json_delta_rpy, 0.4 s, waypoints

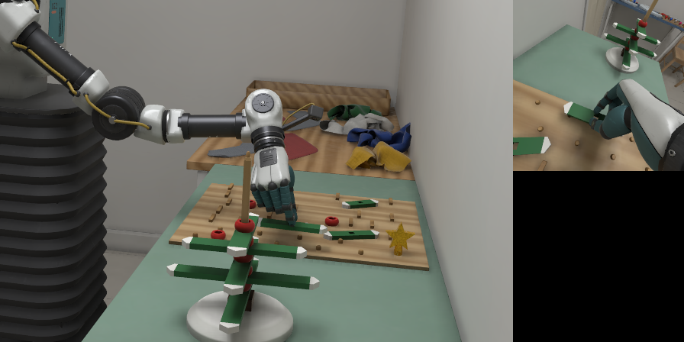R 661 -270 67, 34 0 -94, -3 -100 -1, 2, tips 15 34 124, 16 58 125, 7 44 64, -10 41 57, -22 41 52. Base. Camera 758 -1550 513, -13 95 -27, 99 15 5

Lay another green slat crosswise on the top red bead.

{"arm": {"position": {"x": -9.3, "y": -44.8, "z": 87.2}, "rotation": {"roll": 0.0, "pitch": 0.0, "yaw": 0.5}, "grip": 0.00, "thumb": {"thumb_x": 1.1, "thumb_y": 13.9, "thumb_z": -5.2}, "index": {"index_x": 2.0, "index_y": -12.4, "index_z": -4.5}, "middle": {"middle_x": 0.0, "middle_y": 1.0, "middle_z": -1.6}, "ring": {"ring_x": 0.1, "ring_y": 2.4, "ring_z": -1.8}, "little": {"little_x": 0.1, "little_y": 0.6, "little_z": -0.6}}}
